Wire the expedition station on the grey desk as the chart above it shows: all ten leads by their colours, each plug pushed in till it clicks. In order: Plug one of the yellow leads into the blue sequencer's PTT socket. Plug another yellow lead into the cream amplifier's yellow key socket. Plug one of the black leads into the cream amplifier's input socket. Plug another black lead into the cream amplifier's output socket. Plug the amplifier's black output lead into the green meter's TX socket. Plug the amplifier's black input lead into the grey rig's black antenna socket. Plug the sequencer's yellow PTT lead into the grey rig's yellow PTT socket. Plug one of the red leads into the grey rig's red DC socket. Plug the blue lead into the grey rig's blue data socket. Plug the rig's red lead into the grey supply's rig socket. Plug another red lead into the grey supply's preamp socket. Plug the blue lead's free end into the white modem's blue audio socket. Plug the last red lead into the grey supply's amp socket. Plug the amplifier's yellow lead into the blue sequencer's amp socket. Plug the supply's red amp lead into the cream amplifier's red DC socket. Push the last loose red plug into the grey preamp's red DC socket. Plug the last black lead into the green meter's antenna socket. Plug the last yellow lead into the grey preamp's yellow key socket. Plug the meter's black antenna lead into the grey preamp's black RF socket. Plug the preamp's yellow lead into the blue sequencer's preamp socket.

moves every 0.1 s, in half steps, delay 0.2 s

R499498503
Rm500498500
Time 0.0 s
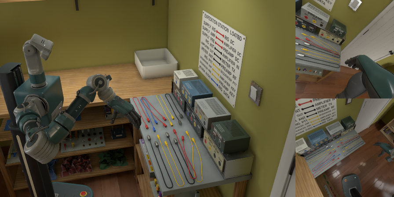C530 R473681513500600500599500483096t515488623i521606624m504606625r487607622l472604602e398673466

Ri498500500m500481499r500489501l500498501
Ri496500500m500456485r500458494l502476507
Ri495500500m502445462r502437467l506446496
Rm502459456r503449447l507439468
Ri498500500m502482469r502476456l505461455
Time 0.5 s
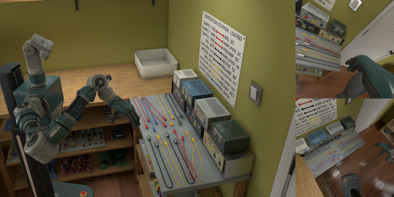C530 R474680513500600500599500483086t515488623i518605624m504573618r487577620l473589608e399673466

Rl501489465
Rm500499494r500500496l500501484
Rm500500495r500500498l500501494
R497496503r500501496l501500497
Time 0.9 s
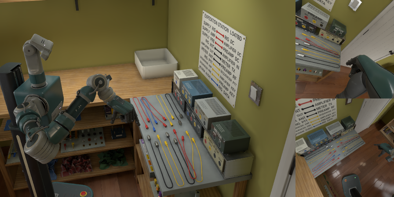C530 R474680513500600500599500483072t515488623i516605624m506544579r490539570l478538564e399673466

R497486503e497488499
R497472503r500500498e497474499
R499460503r500500499e500466500
R499454503e503464501
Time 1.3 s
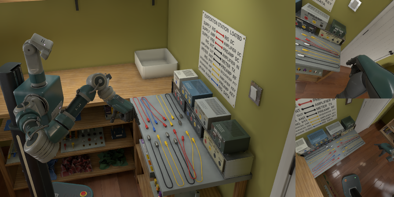C530 R473678513500600500599500483072t515488623i516605624m506544574r490540567l479539560e399672466

R498456501e500462500
R496460502e497464497
R497460503e497462497
R497458503e499460498
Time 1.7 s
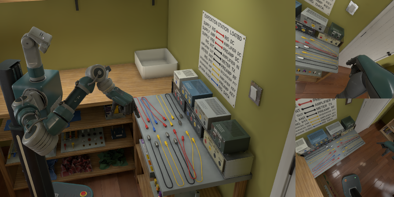C530 R474669513500600500599500483072t515488623i516605624m506544574r490540566l479539560e399663467

R499456503e499460498
R499454503e499458498
R499454503e497456499
R497460503e497462499
